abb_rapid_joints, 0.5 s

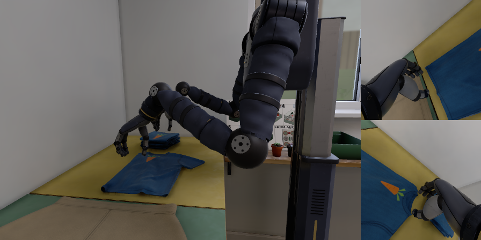R joints 11 23 -20 115 11 -82 26, 504 -195 949, 0 0 -100, 100 1 0, 48, tips 15 16 125, 21 78 126, 4 78 125, -13 78 121, -28 81 109. L joints 12 23 -25 116 8 -84 32, 500 174 950, 0 0 -100, -100 -2 0, 48, tips 15 -15 124, 21 -78 126, 4 -79 125, -13 -79 121, -28 -81 109. Torso joints 826. Base. Camera 203 848 1183, 19 -97 -17, -98 -19 -2
T_ROB_R: MoveAbsJ [10.6,22.5,-19.6,115.2,10.6,-82.4,26.3], vmax, fine, tool0;
T_ROB_R: g_MoveTo 47.6;
T_ROB_R: Set_thumb [15.2,15.6,124.6];
T_ROB_R: Set_index [21.3,78.1,125.8];
T_ROB_R: Set_middle [3.7,78.4,125.2];
T_ROB_R: Set_ring [-12.9,78.3,121.4];
T_ROB_R: Set_little [-27.5,80.7,109.4];
T_ROB_L: MoveAbsJ [12.2,22.8,-24.9,115.9,8.0,-83.9,32.3], vmax, fine, tool0;
T_ROB_L: g_MoveTo 48.0;
T_ROB_L: Set_thumb [15.0,-15.4,124.2];
T_ROB_L: Set_index [20.7,-78.3,125.8];
T_ROB_L: Set_middle [4.4,-78.5,125.1];
T_ROB_L: Set_ring [-12.6,-78.9,121.3];
T_ROB_L: Set_little [-27.6,-80.7,109.1];
Set_torso [826.2];
Set_base [0.0,0.0,0.0];

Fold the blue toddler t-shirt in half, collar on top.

T_ROB_R: MoveAbsJ [4.0,23.0,-20.4,116.5,7.5,-77.5,27.8], vmax, fine, tool0;
T_ROB_R: g_MoveTo 58.3;
T_ROB_R: Set_thumb [15.2,10.2,124.6];
T_ROB_R: Set_index [21.3,83.4,125.8];
T_ROB_R: Set_middle [3.7,83.7,125.2];
T_ROB_R: Set_ring [-12.9,83.6,121.4];
T_ROB_R: Set_little [-27.5,85.8,109.3];
T_ROB_L: MoveAbsJ [6.0,23.6,-25.8,117.2,4.7,-79.4,34.1], vmax, fine, tool0;
T_ROB_L: g_MoveTo 58.6;
T_ROB_L: Set_thumb [15.0,-10.0,124.2];
T_ROB_L: Set_index [20.7,-83.6,125.8];
T_ROB_L: Set_middle [4.4,-83.8,125.1];
T_ROB_L: Set_ring [-12.6,-84.1,121.3];
T_ROB_L: Set_little [-27.5,-85.9,109.1];
